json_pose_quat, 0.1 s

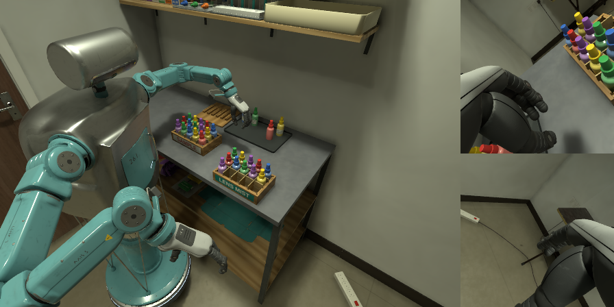R 438 -348 200, 0 0 -100, 100 0 0, 96, tips 15 -12 123, 21 106 124, 4 106 125. L 466 338 163, 2 -1 -100, -92 39 -2, 26, tips 15 -26 124, 24 -68 125, 6 -67 125. Base. Camera 548 -621 752, -10 78 -62, 99 14 1
{"right": {"position": [0.438, -0.348, 0.200], "rotation": [0.001, -0.706, -0.708, -0.001], "gripper": 0.096, "thumb": [0.015, -0.012, 0.123], "index": [0.021, 0.106, 0.124], "middle": [0.004, 0.106, 0.125]}, "left": {"position": [0.466, 0.338, 0.163], "rotation": [0.003, -0.550, 0.835, -0.010], "gripper": 0.026, "thumb": [0.015, -0.026, 0.124], "index": [0.024, -0.068, 0.125], "middle": [0.006, -0.067, 0.125]}, "base": [0.000, 0.000, 0.000]}

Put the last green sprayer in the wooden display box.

{"left": {"position": [0.483, 0.400, 0.163], "rotation": [0.004, -0.654, 0.756, -0.009], "gripper": 0.027}}
